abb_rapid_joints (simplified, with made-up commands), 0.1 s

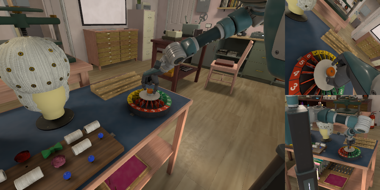R joints 97 139 -136 123 -160 36 -114, 169 -504 93, 0 0 -100, 73 -69 0, 26, tips 15 19 124, 15 76 125, 6 43 74, -10 40 65, -22 40 57. Torso joints 742. Base. Camera 272 102 414, -10 -86 -50, -100 9 4
MoveAbsJ [96.5,139.0,-135.9,123.4,-160.0,36.0,-113.8], v10, fine, tool0;
g_MoveTo 25.9;
Set_thumb [14.7,18.6,124.3];
Set_index [15.1,75.7,125.1];
Set_middle [6.2,43.4,73.8];
Set_ring [-10.0,39.8,65.4];
Set_little [-22.1,40.3,57.1];
Set_torso [741.9];
Set_base [0.0,0.0,0.0];

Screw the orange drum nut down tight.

MoveAbsJ [83.1,131.4,-132.6,117.1,-151.6,13.0,-129.8], v600, fine, tool0;
g_MoveTo 25.7;
Set_thumb [14.6,18.8,124.3];
Set_index [15.0,74.7,125.0];
Set_middle [6.2,43.4,73.9];
Set_ring [-10.0,39.9,64.9];
Set_little [-21.2,40.3,58.4];
Set_torso [744.8];
